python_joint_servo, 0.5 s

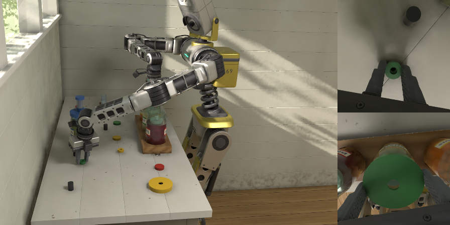R joints 91 15 -95 125 -92 85 102, 263 -3 182, 0 0 -100, 13 -99 0, 90. L joints 74 31 -101 44 -72 58 -56, 590 267 21, 11 -23 -97, -90 -44 0, 27. Torso joints 456. Base. Camera 518 1670 750, -19 -92 -34, -98 18 5
right.servo_j([1.590, 0.263, -1.658, 2.178, -1.602, 1.488, 1.787])
right.gripper.move(0.090)
left.servo_j([1.298, 0.543, -1.771, 0.776, -1.254, 1.008, -0.983])
left.gripper.move(0.027)
torso.move(0.456)
base.move(0.000, 0.000, 0.000)

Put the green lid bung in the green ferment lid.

right.servo_j([1.573, 0.262, -1.661, 2.174, -1.619, 1.495, 2.725])
right.gripper.move(0.110)
left.servo_j([1.293, 0.538, -1.770, 0.765, -1.252, 1.007, -0.988])
left.gripper.move(0.000)
torso.move(0.457)
